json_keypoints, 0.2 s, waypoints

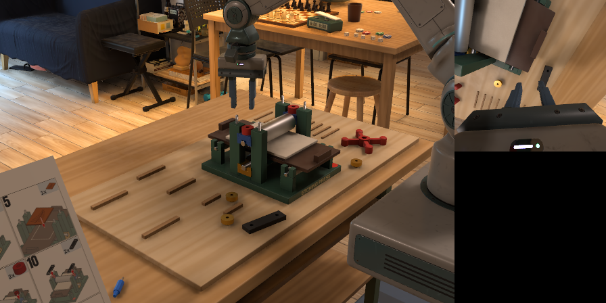R 655 -82 117, -1 0 -100, 87 49 -1, 34. Base. Camera -227 935 615, 61 -67 -42, -74 -67 -2
{"arm": {"points": [655.8, -81.8, 237.1, 631.5, -95.5, 117.3, 678.5, -69.0, 116.9]}, "base": [0.0, 0.0, 0.000]}

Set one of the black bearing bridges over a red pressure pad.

{"arm": {"points": [696.1, -80.9, 196.7, 670.6, -87.9, 76.6, 723.1, -75.4, 76.8]}}
